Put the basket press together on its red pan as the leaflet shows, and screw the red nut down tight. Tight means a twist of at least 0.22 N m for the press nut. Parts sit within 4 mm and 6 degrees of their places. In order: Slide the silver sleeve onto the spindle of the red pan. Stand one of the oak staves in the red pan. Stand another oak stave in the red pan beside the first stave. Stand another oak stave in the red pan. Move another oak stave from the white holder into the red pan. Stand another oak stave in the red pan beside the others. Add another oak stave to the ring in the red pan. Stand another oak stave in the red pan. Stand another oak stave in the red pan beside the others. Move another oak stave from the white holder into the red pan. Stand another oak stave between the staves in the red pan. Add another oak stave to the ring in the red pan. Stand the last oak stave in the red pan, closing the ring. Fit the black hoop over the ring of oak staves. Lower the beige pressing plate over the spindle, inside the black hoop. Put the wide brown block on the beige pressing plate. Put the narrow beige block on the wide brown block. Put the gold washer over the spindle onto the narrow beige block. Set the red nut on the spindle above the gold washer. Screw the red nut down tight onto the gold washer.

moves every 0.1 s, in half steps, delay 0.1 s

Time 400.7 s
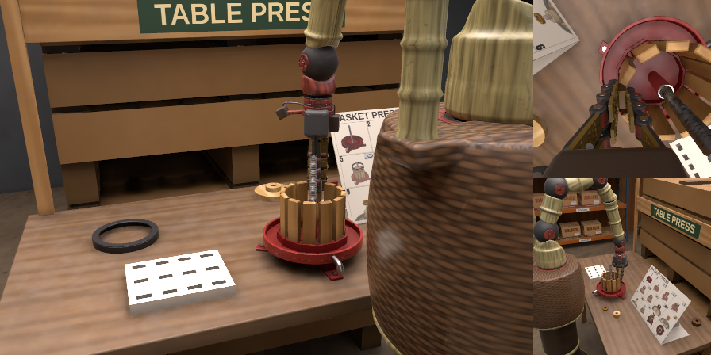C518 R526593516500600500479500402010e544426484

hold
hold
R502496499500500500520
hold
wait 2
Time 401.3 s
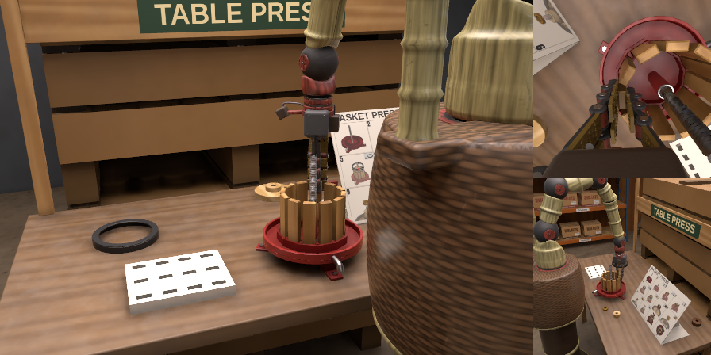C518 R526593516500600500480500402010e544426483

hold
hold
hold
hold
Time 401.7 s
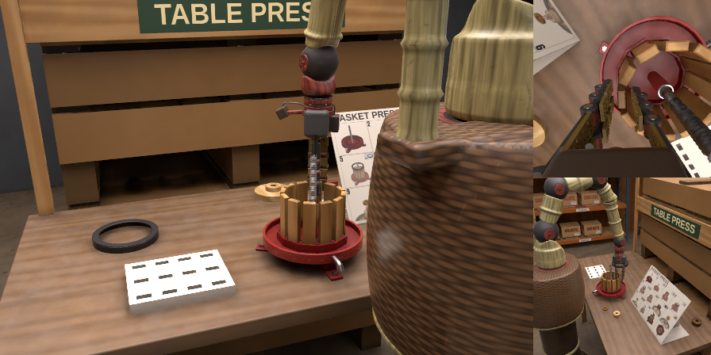C518 R526593516500600500479500402030e544426483

hold
hold
R500470500
R494442501500498500500
R467428507500484500500
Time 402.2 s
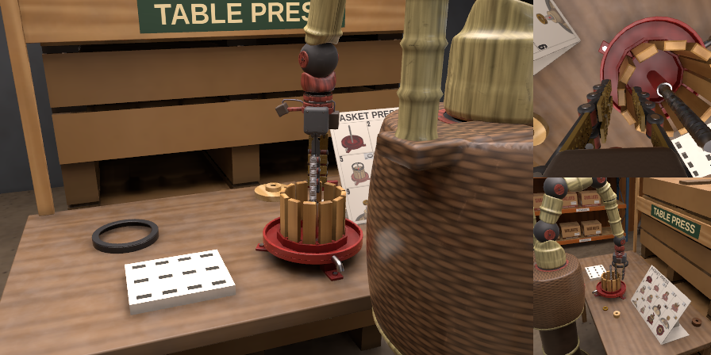C518 R525588516500600500480500402030e545421481

R438434513500466500500
R409464522500452500500
R396498523500444500506
R392522516497436499500
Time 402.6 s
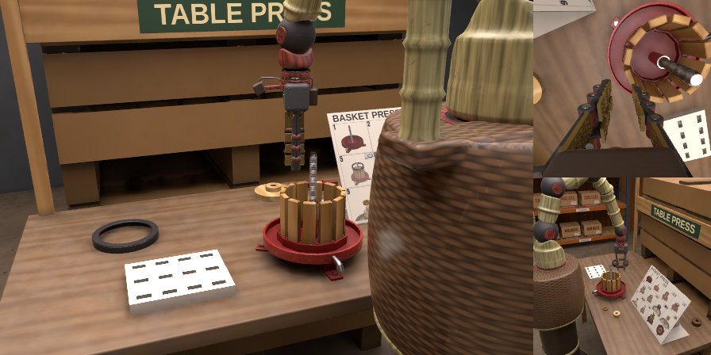C518 R508581520500600501511501401030e538420478

R390524510498430501500
R393526499501426502500
R395524494501422502500
R396524488501418502500
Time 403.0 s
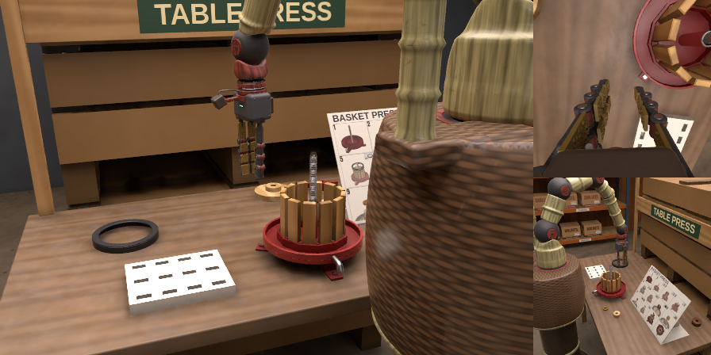C518 R485587521501600500561499420036e524429478

R396524488501418502500
R399526485499418503500
R399526485499418503500
R399524482499418503500
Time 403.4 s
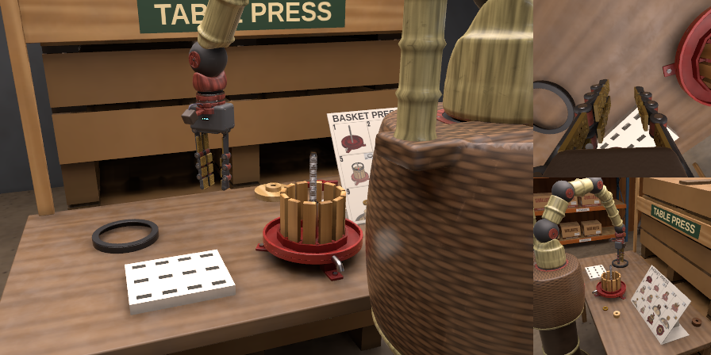C518 R462592518501600500595499469036e511439476

R398524480501420502500
R398524480501420502500
R396524479501420502500
R394524480499422503500
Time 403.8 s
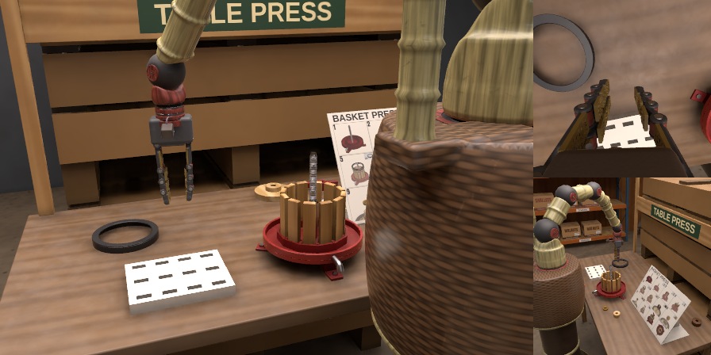C518 R440598514501600500596499527036e499452473

R394526480499426503500
R394526480500434504500
R396526479502440503500
R401526481501448502500
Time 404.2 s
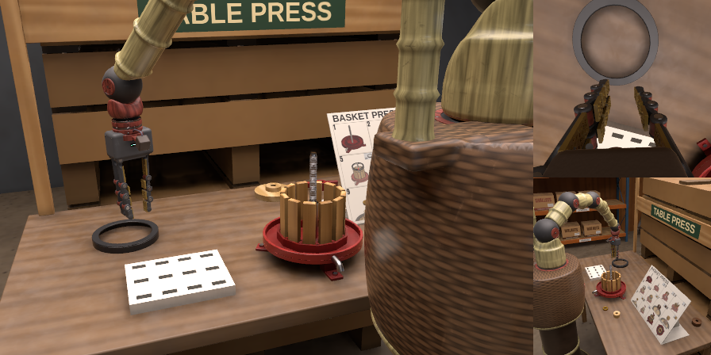C518 R417605510501600500571500570036e489469469

R411526482501458502500
R437526488499474503500
R464524493500488504500
R489512497
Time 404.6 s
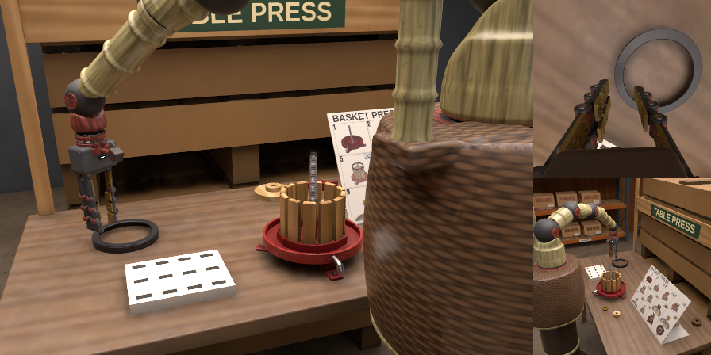C518 R402611508501600500554500584036e483487467

R501500497
R503494498501500502500
hold
hold
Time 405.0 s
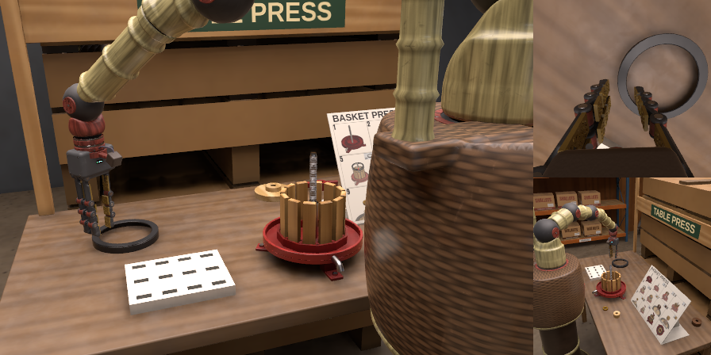C518 R401612508500600500554500584036e483488466

hold
hold
R505494497
R507492496
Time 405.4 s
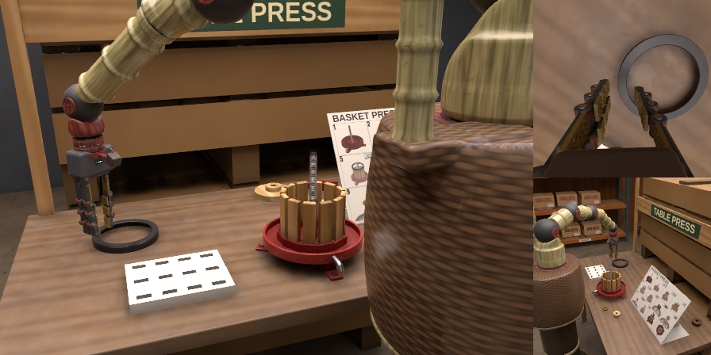C518 R401612508500600500554500584036e483488466

hold
hold
hold
R502512499
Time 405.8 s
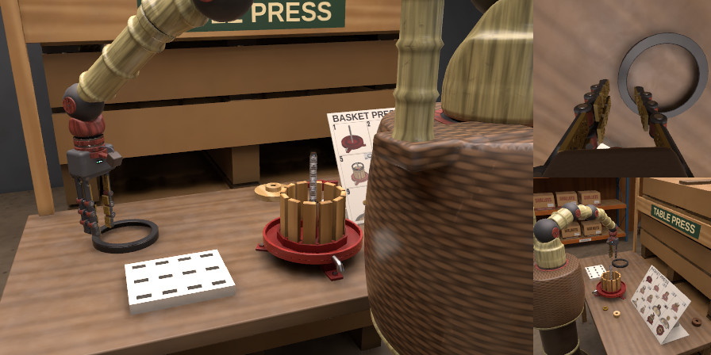C518 R401611507500600500554500584036e483487466

R503530501
R504546500
R502544499501500502464
R502538499
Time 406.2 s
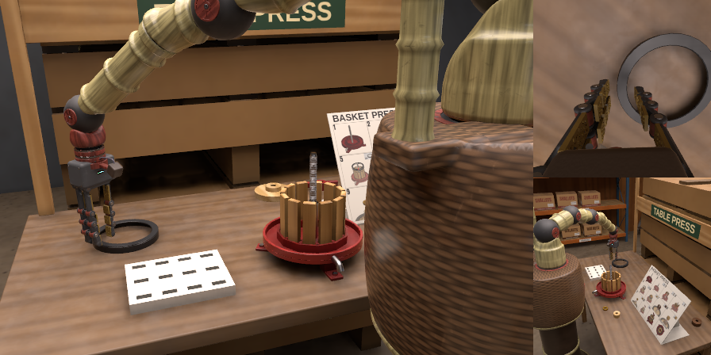C518 R401620508500600500554500584036e483497466

R503526498
R503510498
hold
R505494497500500500500
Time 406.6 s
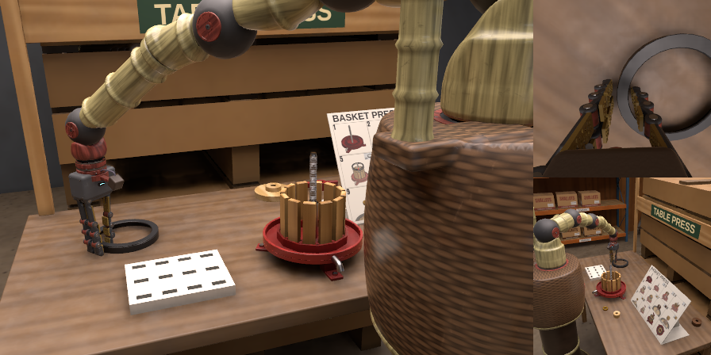C518 R400625508500600500554500584019e483502466

hold
R505496497
hold
hold
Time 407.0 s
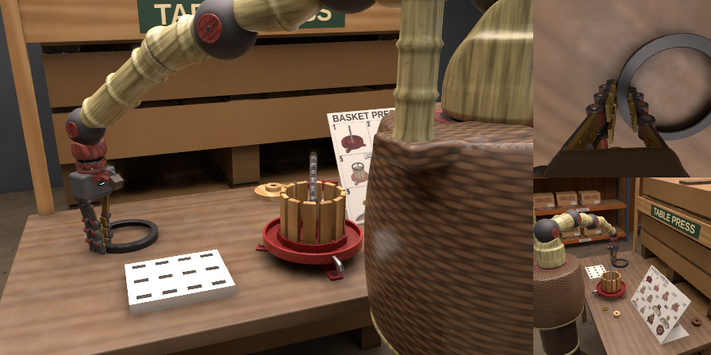C518 R401625508500600500554500584015e483503466

R505484497
R505474497
R504462500
R508460498
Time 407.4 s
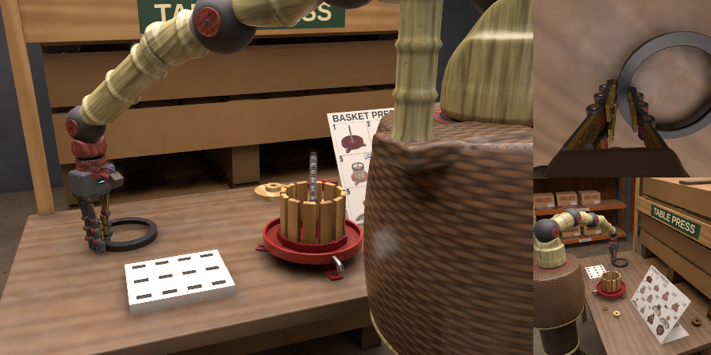C518 R401622508500600499554501584015e483498467

R505464497
R503472498
R503482498
hold
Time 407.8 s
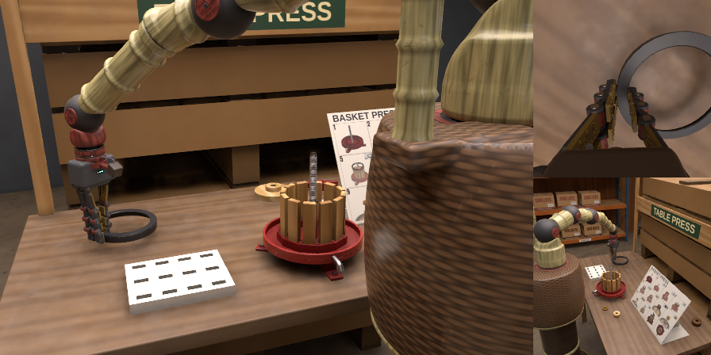C518 R400617508500600499554501584015e483494467

hold
R510468497
R516442495
R531414494
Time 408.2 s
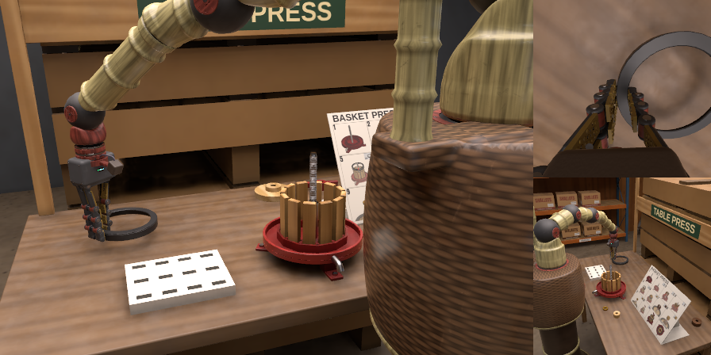C518 R401613508499600500554501584015e483486467

R555408487
R573412483
R584420482
R588430481
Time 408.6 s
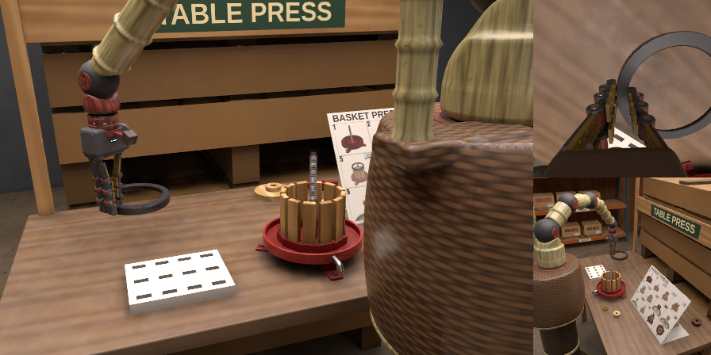C518 R415596505498600500554501584015e490459466

R589432483
R590434480
R590432480
R593434481
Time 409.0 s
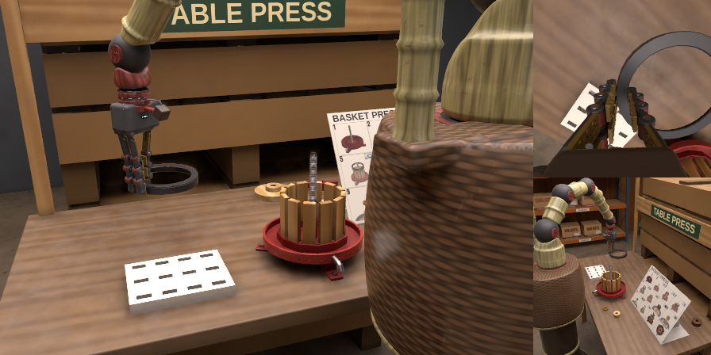C518 R434583501499600500554501584015e500438463

R595438480
R596442479
R597446481
R599450480502500496500
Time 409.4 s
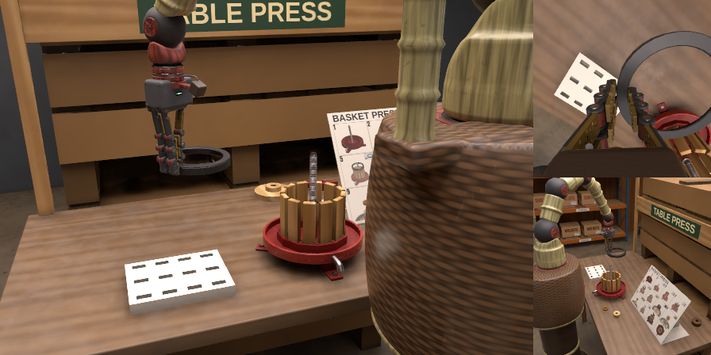C518 R453571497498600500554501584015e513422460

R601454479
R603458478
R605462479
R605468479
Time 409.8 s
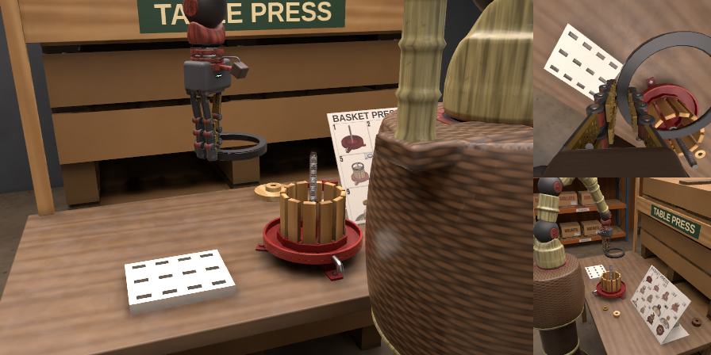C518 R474563492499600501554500584015e527409455

R607472478
R607474478
R607480478
R605496479
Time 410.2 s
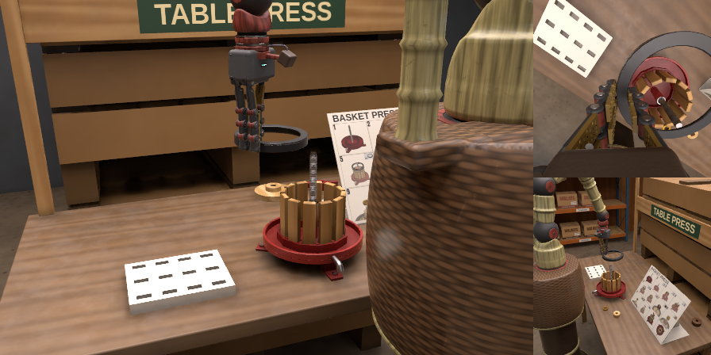C518 R496559488499600501554500584015e541401450

R601518479
R576552484
R548576491
R523580496
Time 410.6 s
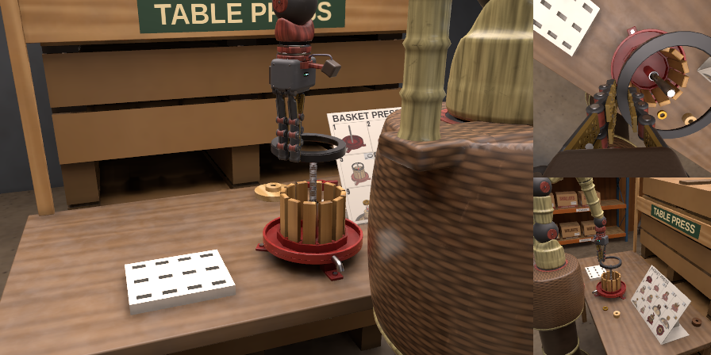C518 R513569484499600500554500584015e543404454

R509566499
R503546498502500499500
R505530497
R505512497
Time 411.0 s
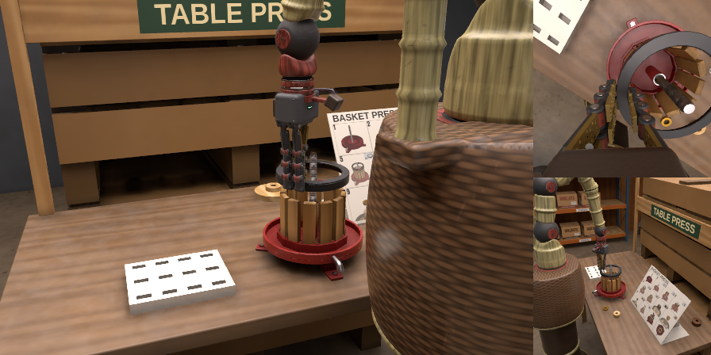C518 R513581485500600500554500584015e537412460

Re485502518
R503494501
hold
R503498501
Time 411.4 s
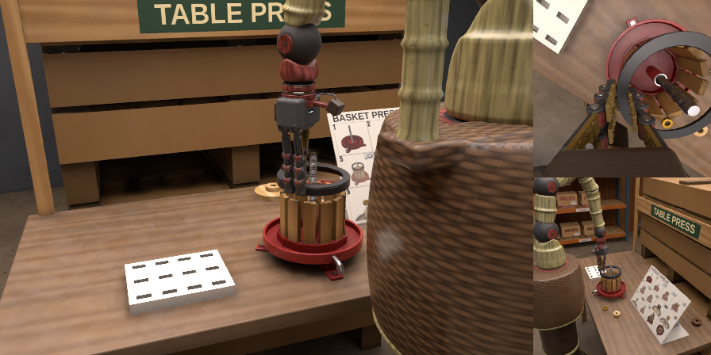C518 R513582484500600500554500584015e536413462

R503500501501500497500
R505504501498500497500
R506504503497500499500
R504502502495500503500
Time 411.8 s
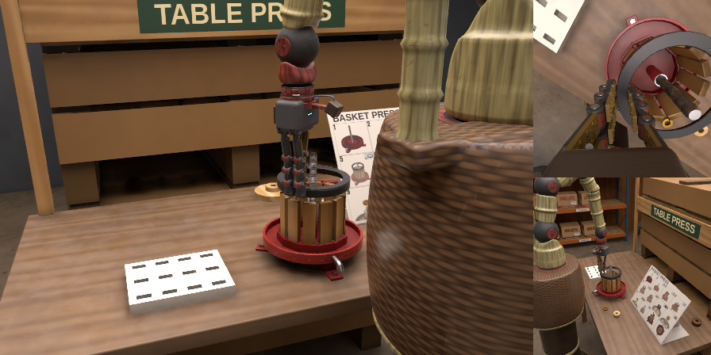C518 R514583485501600498554501584015e535414464

R504504500495500503500e499514522
R504508500496500505500e497516523
R503508501498500504500
R503506501498500501500
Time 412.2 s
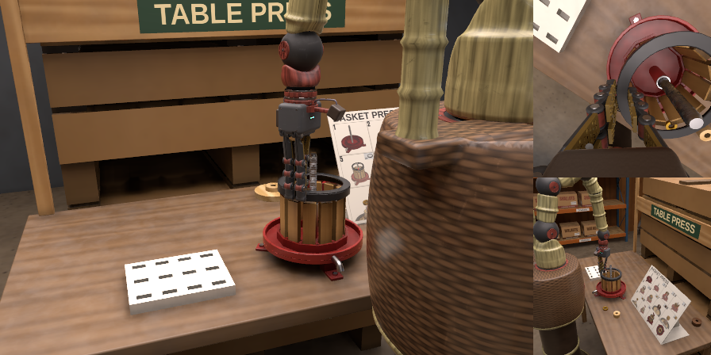C518 R514586485498600493554507584015e536416467

R503502498498500501500
R505502497
hold
hold
